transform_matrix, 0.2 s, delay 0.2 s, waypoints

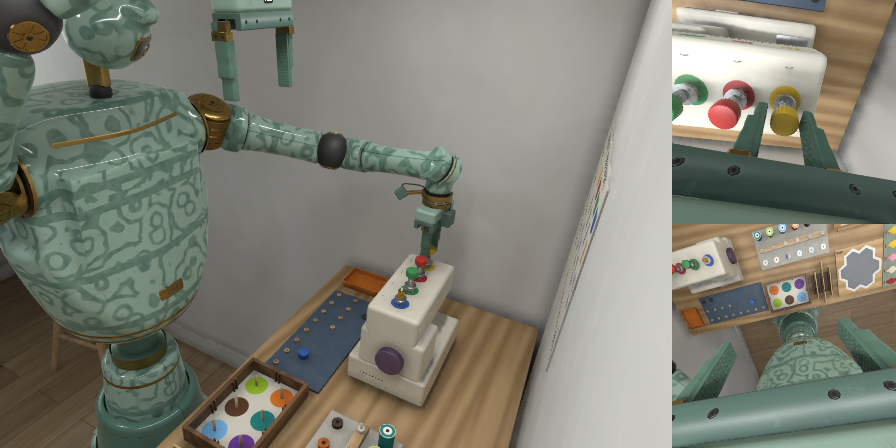R 382 11 712, 6 0 -100, 0 -100 0, 110. L 539 441 281, 1 -1 -100, 10 99 -1, 35. Base. Camera 801 -520 847, -42 78 -46, 87 50 4
right matrix: 0.998 -0.004 0.059 0.382 -0.004 -1.000 -0.001 0.011 0.059 0.001 -0.998 0.712; gripper: 0.110
left matrix: -0.995 0.101 0.014 0.539 0.101 0.995 -0.011 0.441 -0.015 -0.009 -1.000 0.281; gripper: 0.035
base: 0.000 0.000 0.000

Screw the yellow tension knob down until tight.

right matrix: 0.998 -0.004 0.059 0.382 -0.004 -1.000 -0.001 0.010 0.059 0.001 -0.998 0.713
left matrix: -0.929 -0.370 0.012 0.540 -0.370 0.929 -0.010 0.441 -0.007 -0.013 -1.000 0.281
